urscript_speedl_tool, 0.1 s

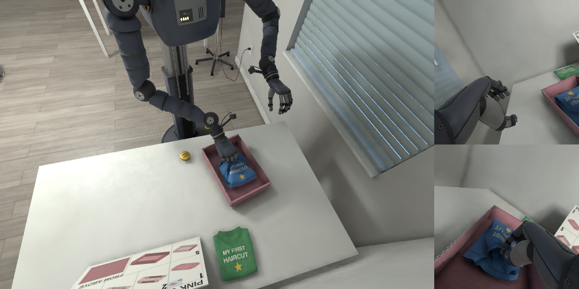R 117 838 441, 27 94 -19, 43 -30 -85, 0, tips 16 40 123, 16 54 124, 7 45 63, -10 43 56, -22 42 51. L 302 665 612, 5 82 -57, -45 53 72, 46, tips 15 -16 124, 21 -77 126, 4 -77 125, -12 -78 121, -28 -80 109. Base. Camera 1677, 4 85 53, 100 -5 0

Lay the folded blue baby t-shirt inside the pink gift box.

speedl(in_tool([0.003, 0.006, -0.019, 0.00, 0.00, 0.00]), a=5) # right
rq_move(255) # right
set_thumb([0.000, 0.000, 0.000]) # right
set_index([0.000, 0.000, 0.000]) # right
set_middle([0.000, 0.000, 0.000]) # right
set_ring([0.000, 0.000, 0.000]) # right
set_little([0.000, 0.000, 0.000]) # right
speedl(in_tool([0.000, 0.000, 0.000, 0.00, 0.00, 0.00]), a=5) # left
rq_move(132) # left
set_thumb([0.000, 0.000, 0.000]) # left
set_index([0.000, 0.000, 0.000]) # left
set_middle([0.000, 0.000, 0.000]) # left
set_ring([0.000, 0.000, 0.000]) # left
set_little([0.000, 0.000, 0.000]) # left
set_base([0.000, 0.000, 0.00])
